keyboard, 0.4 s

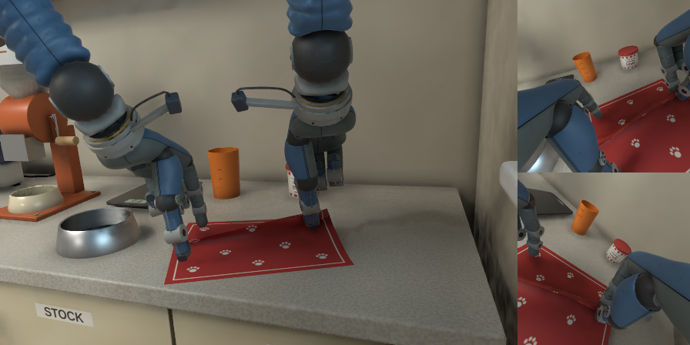R 81 259 725, 4 100 0, 8 0 100, 0, tips 27 63 199, 31 86 201, 11 72 101, -19 69 90. L -142 275 715, 24 97 -2, -8 0 -100, 81, tips 26 -2 198, 27 -148 200, 11 -70 120, -19 -64 106. Camera 1189, -2 24 97, 100 6 0

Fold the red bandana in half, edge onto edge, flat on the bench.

R> a1 r5
